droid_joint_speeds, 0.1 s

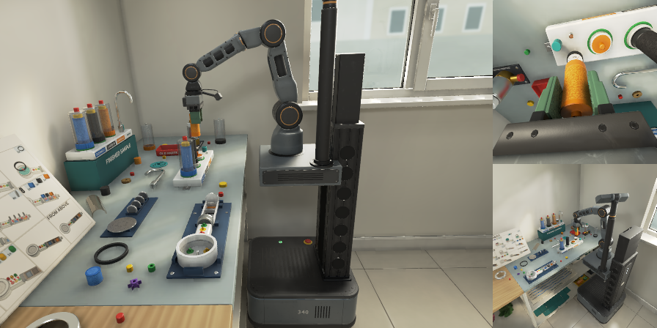R joints -6 5 113 0 62 4, 435 39 183, 0 -1 -100, -3 100 -1, 37. Torso joints 444. Base. Camera 166 1244 427, 5 -94 -35, -100 -4 -4

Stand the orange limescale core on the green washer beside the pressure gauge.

[-0.39, 0.17, 0.16, 0.02, -0.30, -0.20, 0.71, 0.000, 0.000, 0.000, 0.00]
